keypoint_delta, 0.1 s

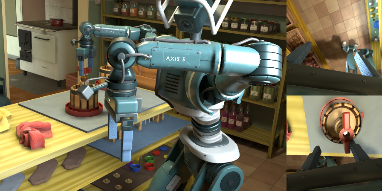R -256 417 1694, 0 100 0, 38 0 93, 71. L -36 346 739, 0 100 0, -31 0 95, 110. Base. Camera 1446, 2 29 96, 100 -6 0

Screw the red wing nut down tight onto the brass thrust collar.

R489501475508500502491500499 L500500500 B500500500
